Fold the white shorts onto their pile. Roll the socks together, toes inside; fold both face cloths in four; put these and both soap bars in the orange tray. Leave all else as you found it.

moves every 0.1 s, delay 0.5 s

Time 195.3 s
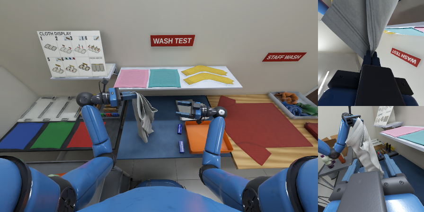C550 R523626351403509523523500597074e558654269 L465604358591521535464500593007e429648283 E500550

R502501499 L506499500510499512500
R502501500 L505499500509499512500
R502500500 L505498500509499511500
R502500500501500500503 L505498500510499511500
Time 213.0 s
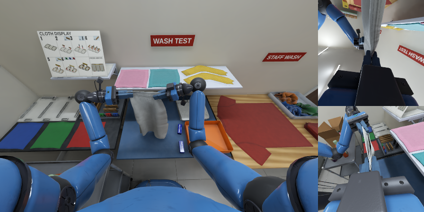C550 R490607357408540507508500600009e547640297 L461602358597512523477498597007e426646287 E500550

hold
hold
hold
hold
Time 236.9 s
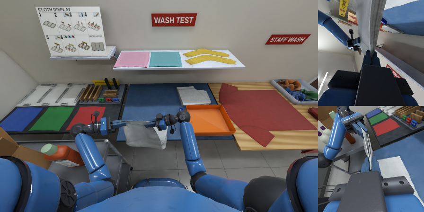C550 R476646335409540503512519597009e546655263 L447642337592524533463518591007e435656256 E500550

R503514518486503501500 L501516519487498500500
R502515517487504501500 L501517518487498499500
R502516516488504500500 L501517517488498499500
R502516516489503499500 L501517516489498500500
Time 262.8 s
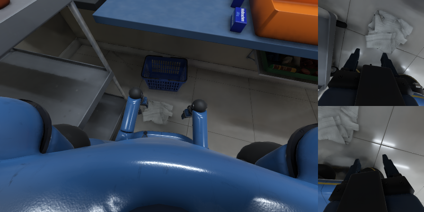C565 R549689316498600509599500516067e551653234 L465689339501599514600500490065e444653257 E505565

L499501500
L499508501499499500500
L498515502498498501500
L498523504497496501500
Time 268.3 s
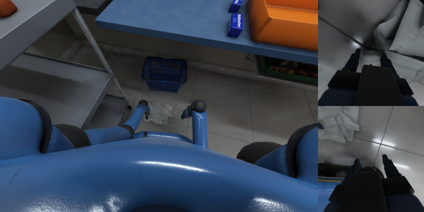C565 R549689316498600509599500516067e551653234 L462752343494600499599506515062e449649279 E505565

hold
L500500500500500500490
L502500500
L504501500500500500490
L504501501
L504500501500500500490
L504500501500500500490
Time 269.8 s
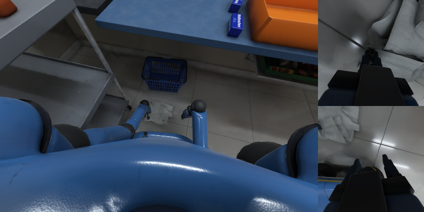C565 R549689316498600509599500516067e551653234 L465752344495600499599505515013e451648281 E505565

hold
hold
hold
L502499500
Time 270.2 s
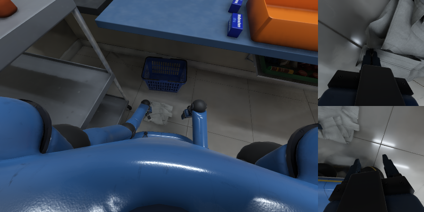C565 R549689316498600509599500516067e551653234 L467752344495600499599505515009e451648281 E505565

L504497500
L506496501
L508495501
L509496501
L509498501
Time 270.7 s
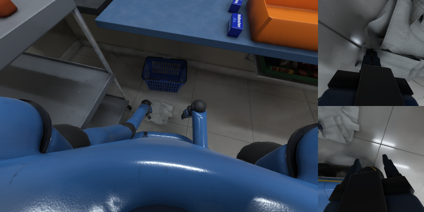C565 R549689316498600509599500516067e551653234 L467752344495600499599505515009e452648282 E505565

L510499502
L511499502
L509500502
L505501501
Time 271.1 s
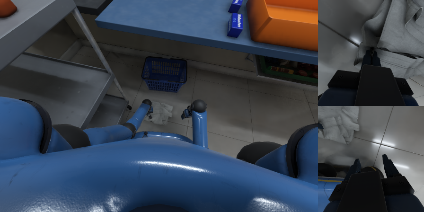C565 R549689316498600509599500516067e551653234 L470750344495600499599505515009e452648281 E505565

L503500500
hold
L500500500
hold
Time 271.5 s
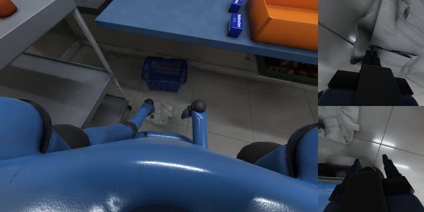C565 R549689316498600509599500516067e551653234 L474750345495600499599505515009e454647283 E505565

L500500500500500500524
hold
hold
hold
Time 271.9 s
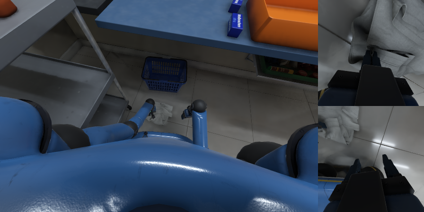C565 R549689316498600509599500516067e551652234 L476750345495600499599505515009e455647283 E505565

hold
hold
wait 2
L500493500
L500484500500500500503
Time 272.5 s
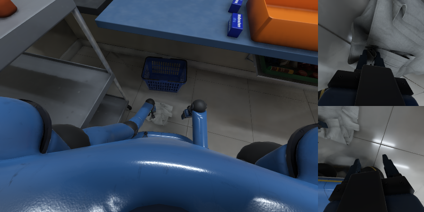C565 R549689316498600509599500516067e551652234 L476750345495600499599506515032e455647284 E505565

L500476500
L500471500501500500506
L500468499
L500468499500501500506
L497470499501502500500
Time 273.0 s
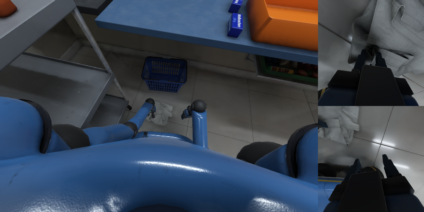C565 R549689316498600509599500516067e551653234 L476747345495600499599505515033e454647282 E505565

L492471497502503499507
L486472494502503499500
L481474492503503499506
L476476490503503499500
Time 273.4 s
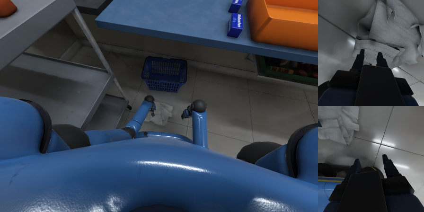C565 R549689316498600509599500516067e551653234 L476734345495600500599505514044e452650275 E505565

L472477488502503499505
L470480487502503499500
L470483487502503499503
L474487490502502499500
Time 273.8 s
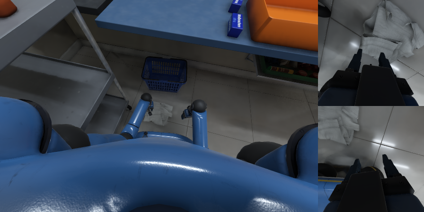C565 R549689316498600509599500516067e551652234 L471721343496600504599503510057e448652268 E505565

L481491492501501500500
L490496495
hold
hold
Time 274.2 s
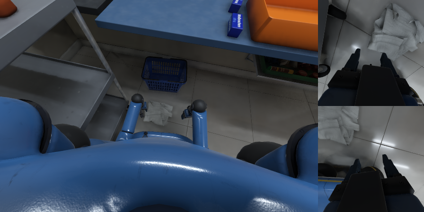C565 R549689316498600509599500516067e551652234 L459712338499600508600501506066e444653256 E505565

hold
R500502500 L500502501
R500509500e500509501 L500509501e500509500
R500517500e500518501 L500516500e500518499
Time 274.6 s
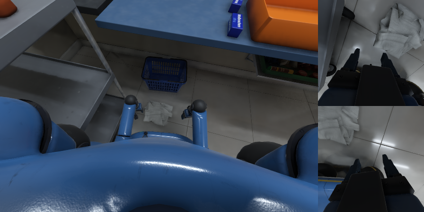C565 R549689316498600509599500516067e551652234 L452708335500600509600500504066e443653250 E505565

R500520500e500522501 L500520499e500522499
R500518500e500520501 L500518500e500520499
R500512500e500514501 L500513500e500514500
hold
hold
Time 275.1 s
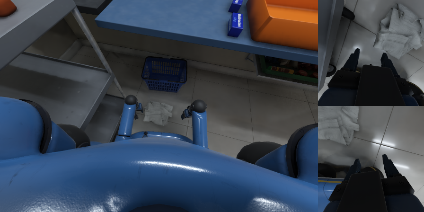C565 R549690316498600509599500516067e551652234 L452709336499600509600500504066e443653251 E505565

R500501500
hold
R500500500
R498500501
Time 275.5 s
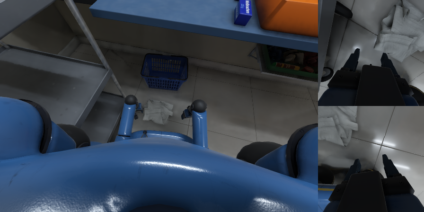C565 R549689316498600509599500516067e551653234 L452708335499600509600500504066e443653250 E505565

R492502505
R484504510500500500503
R477507514500501501500
R472509517501502501504
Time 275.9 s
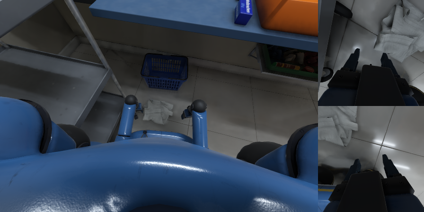C565 R549690316498600509599500516067e551652234 L452708335499600509600500504066e443653251 E505565

R469512519
R469514519501501501500
R470516519501502502500
R471517519501502502504
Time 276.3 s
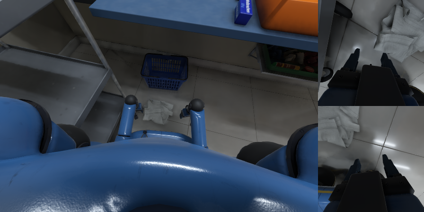C565 R545691318498600509599500516067e551653236 L452708335499600509600500504066e443653251 E505565

R472518518501502502500
R473519517
R474520517501501502500
R475521516501502502505
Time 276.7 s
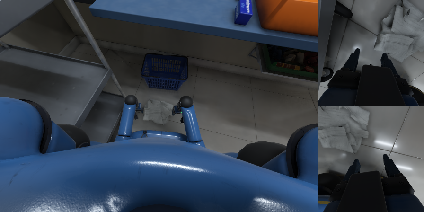C565 R532696326498599510599501514071e550653244 L452708335499600509600500504066e443653251 E505565

R476522515501502501500
R477523516502502501500
R478523516
R479524515501501501500
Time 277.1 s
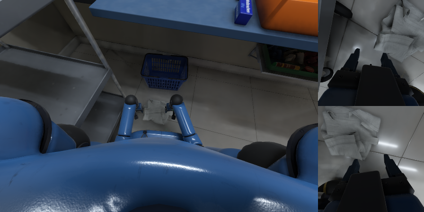C565 R519704335496599511599503511075e547652253 L452708335499600509600500504066e443653251 E505565

R479527514
R482530512
R490530508
R497527503
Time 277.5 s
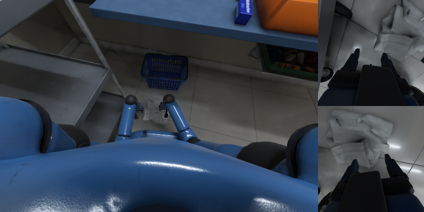C565 R508715342495599513600504508080e543651261 L452708335499600509600500504066e443653251 E505565

R499522500
R500517500
hold
hold
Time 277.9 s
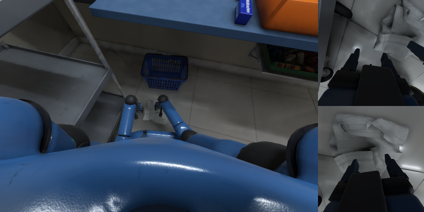C565 R499727348495599513600505507080e537647271 L452708335499600509600500504066e443653251 E505565

R500500500
hold
hold
R500501499
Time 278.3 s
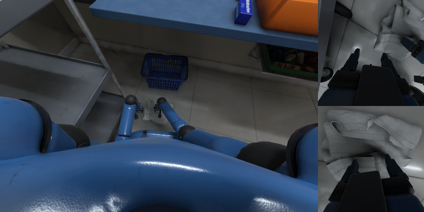C565 R498737349494599513600505507080e534645276 L452708335499600509600500504066e443653251 E505565

R500503498
R501505497
R501505497500500501500
hold
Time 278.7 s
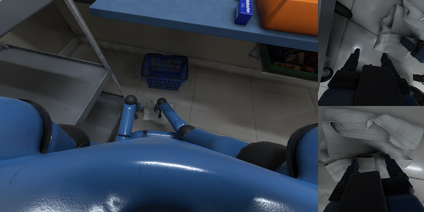C565 R498738349494599514600505507080e534645277 L452708335499600509600500504066e443653251 E505565

hold
hold
hold
hold
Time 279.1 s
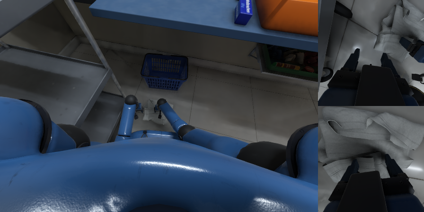C565 R499740348494599514600505507080e534645277 L452708335499600509600500504066e443653251 E505565

R500501500
hold
hold
R500501500
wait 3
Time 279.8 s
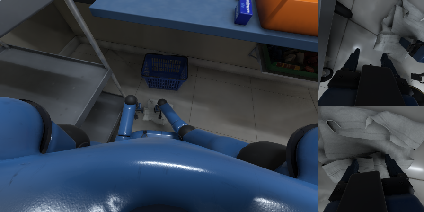C565 R499740348493599514600506507080e534645276 L452708335499600509600500504066e443653251 E505565

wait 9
R500501499500500500492
R500502499500500500490
R498501500500500499490
R496500500500500499490
R496500500500500499490
R496500500500500499490
R496499500
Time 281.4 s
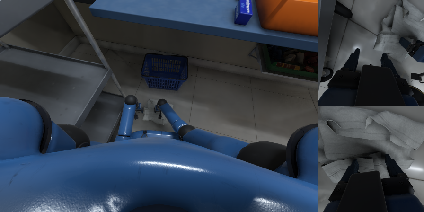C565 R499740348494599514600505507080e534645277 L452708335499600509600500504066e443653251 E505565

R497499500500500499500
R496500500
R496500499500500499500
hold
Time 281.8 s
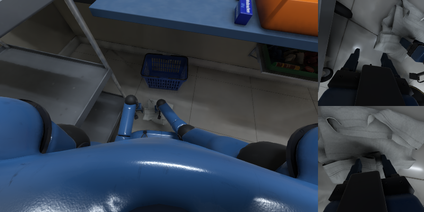C565 R497741348495599514600504507060e533644277 L452708335499600509600500504066e443653251 E505565

hold
R499500501
hold
hold
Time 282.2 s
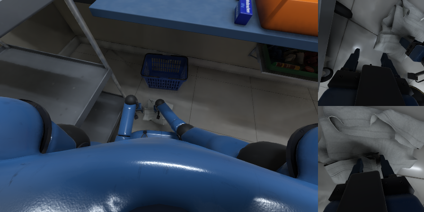C565 R496740348496599514600503507052e531644278 L452708335499600509600500504066e443653251 E505565

hold
hold
hold
hold
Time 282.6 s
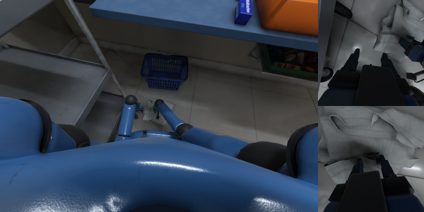C565 R495740348497599514600502507052e531644278 L452708335499600509600500504066e443653251 E505565

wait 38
R500501500500500500490
R500501501500500500490
R498500501500500500490
R496500500500500500490
R496500499500500500490
R496500499500500500490
R495500499500500499490
R495500500500500499490
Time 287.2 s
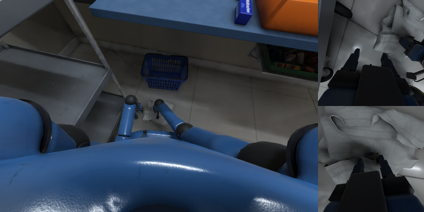C565 R495741348497599514600502507048e531643279 L452708335499600509600500504066e443653251 E505565

R495500500500500500490
R495500499500500500490
R495500499500500500494
R496500500500500500495
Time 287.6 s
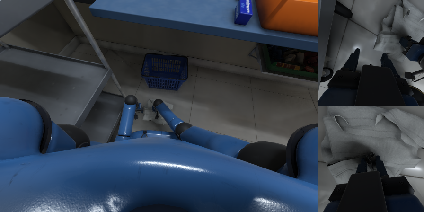C565 R493741348497599514600502507023e530643279 L452708335499600509600500504066e443653251 E505565

R498500500
hold
hold
R499495499500500503500
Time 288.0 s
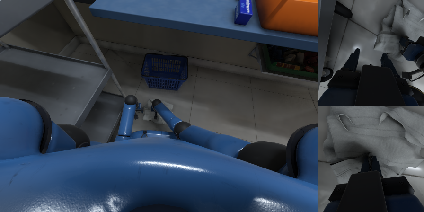C565 R491741347497599514600502507009e528642280 L452708335499600509600500504066e443653251 E505565

R498489498500500505500
R499483497500500507500
R499478495499500509500
R499475493499500510500
R500474493499500511500
